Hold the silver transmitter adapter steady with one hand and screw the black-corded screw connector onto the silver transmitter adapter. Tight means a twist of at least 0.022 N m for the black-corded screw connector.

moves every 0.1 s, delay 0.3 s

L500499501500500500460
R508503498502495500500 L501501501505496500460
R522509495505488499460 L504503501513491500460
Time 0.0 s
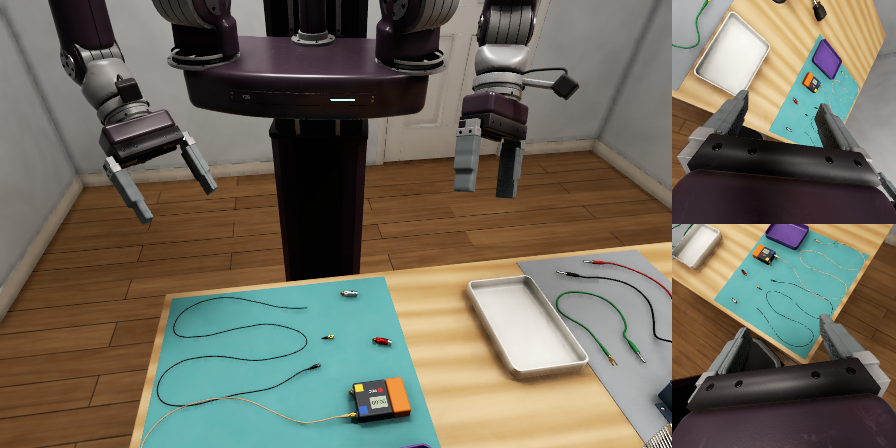C538 R445588370550572452434495425094e423479412 L555584370491581442420459456094e553469414

R535516490509480500460 L506504501521484499472
R543521487514474503460 L506505502526477498500
R545525487516471508466 L504505503527471497500
R542526488515472514500 L503503503525467498500
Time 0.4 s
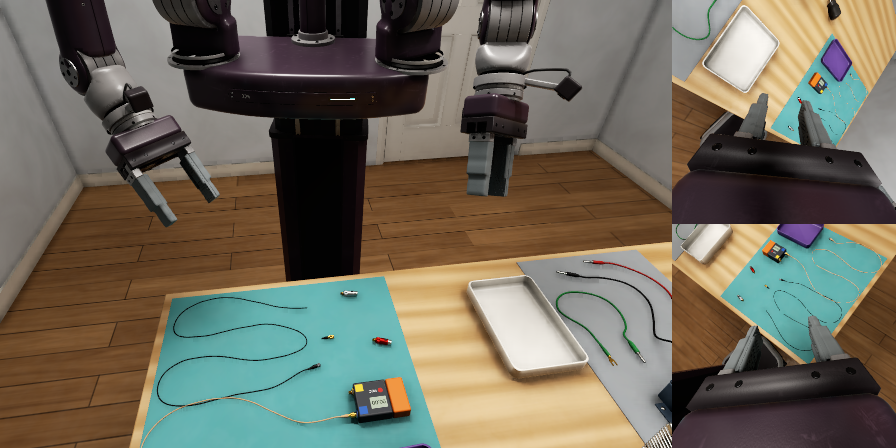C538 R453592367557575465447501415054e426482403 L557585370498589455426468440026e549467412

R538528488511474521500 L501502504521465499500
R535529486506477527500 L500502505518463499500
R534531483499481529500 L500502504515462500500
R535534480493485529500 L498502503512461500500
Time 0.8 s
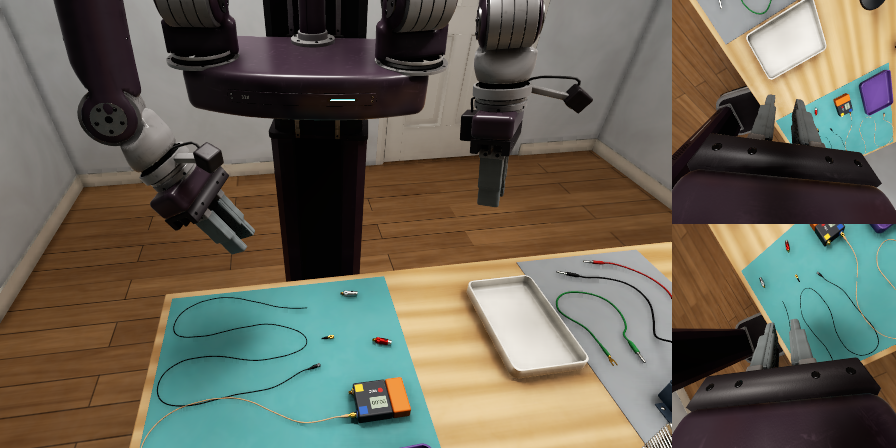C538 R469602362550586502479514403020e437487388 L558587371511599488456494410026e544466407

R534534480489489523500 L496503502509461501500
R530531482489492515500 L496503501505460502500
R523525488492495507500 L495503501502460502500
R515519493495497502500 L494502500500460501500
